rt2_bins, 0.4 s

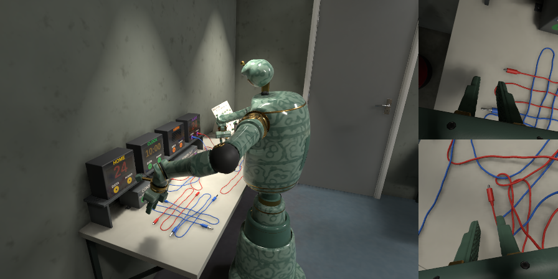R 403 -374 83, -26 36 -90, 82 57 -1, 26. L 412 509 137, 38 -1 -92, 0 -100 1, 25. Base. Camera -158 1192 753, 38 -86 -34, -92 -39 -2

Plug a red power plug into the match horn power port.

0 112 162 96 128 129 126 195 128 128 128 128 128 128 196 128 128 128
